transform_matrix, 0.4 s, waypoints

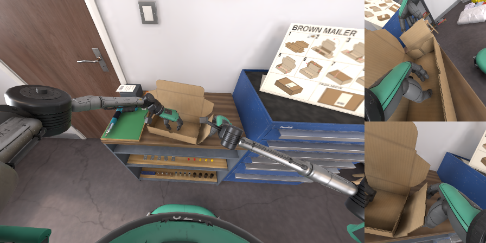R 489 -122 863, 29 25 -92, 90 -40 18, 60, tips 15 9 124, 23 84 125, 6 85 125, -10 40 66, -22 39 60. L 530 77 799, 0 -7 -100, -7 99 -7, 29, tips 15 -25 125, 23 -69 125, 6 -69 125, -10 -40 66, -21 -40 59. Base. Head 3 45. Camera 107 4 1350, 65 4 -76, 5 -100 0
right matrix: 0.325 0.899 0.293 0.489 0.882 -0.400 0.248 -0.122 0.340 0.178 -0.923 0.863; gripper: 0.060; thumb: 0.015 0.009 0.124; index: 0.023 0.084 0.125; middle: 0.006 0.085 0.125; ring: -0.010 0.040 0.066; little: -0.022 0.039 0.060
left matrix: -0.997 -0.073 0.004 0.530 -0.073 0.995 -0.069 0.077 0.001 -0.070 -0.998 0.799; gripper: 0.029; thumb: 0.015 -0.025 0.125; index: 0.023 -0.069 0.125; middle: 0.006 -0.069 0.125; ring: -0.010 -0.040 0.066; little: -0.021 -0.040 0.059
base: 0.000 0.000 0.000
head: 0.055 0.791

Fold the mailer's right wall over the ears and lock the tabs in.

right matrix: 0.081 0.977 0.198 0.479 0.944 -0.139 0.298 -0.108 0.319 0.163 -0.934 0.879; gripper: 0.044; thumb: 0.015 0.018 0.124; index: 0.024 0.075 0.125; middle: 0.006 0.075 0.125; ring: -0.010 0.041 0.066; little: -0.021 0.039 0.060
left matrix: -0.998 -0.065 0.002 0.529 -0.065 0.994 -0.085 0.079 0.003 -0.085 -0.996 0.784; gripper: 0.032; thumb: 0.008 -0.022 0.125; ring: -0.010 -0.041 0.065; little: -0.022 -0.040 0.058
